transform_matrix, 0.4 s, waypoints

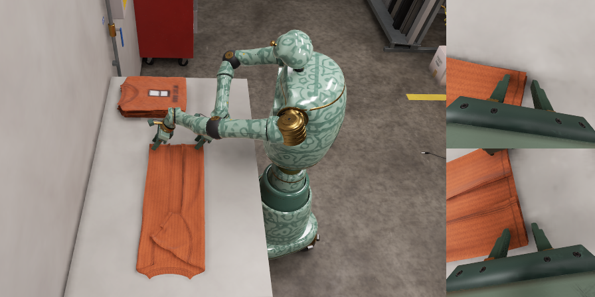R 465 26 26, 49 14 -86, 19 -98 -5, 45. L 668 71 23, 47 14 -87, 20 -98 -5, 45. Base. Camera 187 1401 1563, 7 -66 -75, -99 -16 5
right matrix: 0.852 0.186 0.489 0.465 0.135 -0.981 0.138 0.026 0.505 -0.052 -0.861 0.026; gripper: 0.045
left matrix: 0.858 0.196 0.475 0.668 0.145 -0.979 0.141 0.071 0.492 -0.052 -0.869 0.023; gripper: 0.045
base: 0.000 0.000 0.000

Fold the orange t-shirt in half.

right matrix: 0.851 0.189 0.491 0.465 0.143 -0.981 0.129 0.026 0.506 -0.040 -0.862 0.020
left matrix: 0.857 0.196 0.477 0.668 0.153 -0.980 0.128 0.071 0.493 -0.037 -0.870 0.017
base: 0.000 -0.001 0.000
